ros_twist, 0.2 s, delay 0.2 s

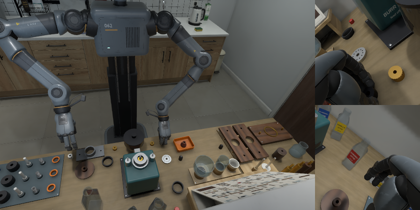R 478 -276 219, 1 2 -100, 100 2 1, 74, tips 17 1 124, 28 92 125, 6 92 125, -13 40 67. L 422 178 18, 1 0 -100, -100 -2 -1, 17, tips 17 -28 124, 25 -62 125, 6 -62 125, -14 -43 56. Base. Camera 1033 -77 915, -70 23 -68, 24 97 8

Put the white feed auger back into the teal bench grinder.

right_twist: {linear: {x: -0.086, y: -0.108, z: -0.186}, angular: {x: -0.04, y: 0.01, z: 0.00}}
right_gripper: {position: 0.074}
right_thumb: {thumb_x: 0.000, thumb_y: 0.000, thumb_z: 0.000}
right_index: {index_x: 0.000, index_y: 0.000, index_z: 0.000}
right_middle: {middle_x: 0.000, middle_y: 0.000, middle_z: 0.000}
right_ring: {ring_x: 0.000, ring_y: 0.000, ring_z: 0.000}
left_twist: {linear: {x: 0.000, y: 0.000, z: 0.000}, angular: {x: 0.00, y: 0.00, z: 0.00}}
left_gripper: {position: 0.002}
left_thumb: {thumb_x: 0.000, thumb_y: 0.000, thumb_z: 0.000}
left_index: {index_x: 0.000, index_y: 0.000, index_z: 0.000}
left_middle: {middle_x: 0.000, middle_y: 0.000, middle_z: 0.000}
left_ring: {ring_x: 0.000, ring_y: 0.000, ring_z: 0.000}
cmd_vel: {linear: {x: 0.000, y: 0.000}, angular: {z: 0.00}}
